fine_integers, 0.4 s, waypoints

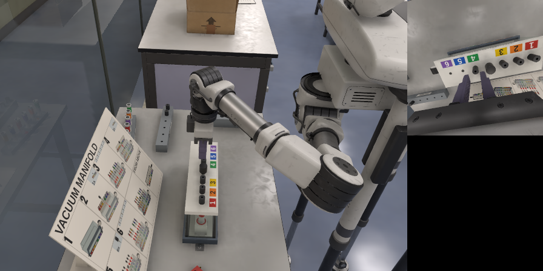R 560 85 183, 1 0 -100, 0 100 0, 23. Base. Camera 559 793 827, 0 -77 -64, -100 -3 3
56017,8517,18286,-53,31353,-75,2326,0,0,0

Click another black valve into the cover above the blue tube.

63585,-2917,15533,-30,31363,-87,2786,-17,3,0
